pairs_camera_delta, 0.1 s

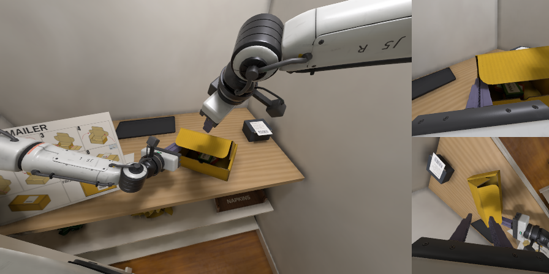R 24 -47 430, -18 27 95, -66 68 -32, 50. L -105 28 593, 33 -30 89, 94 22 -27, 2. Base. Head 14 41. Camera 1372, 0 -75 -66

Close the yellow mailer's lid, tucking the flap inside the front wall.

R: position x=-4 y=+6 z=+15 rotation rx=-3.5 ry=-3.3 rz=-7.6 | L: position x=+0 y=+0 z=+0 rotation rx=+0.3 ry=+0.0 rz=-0.2 grip=+1 | base forward=+0 left=+0 turn_left=+0.0
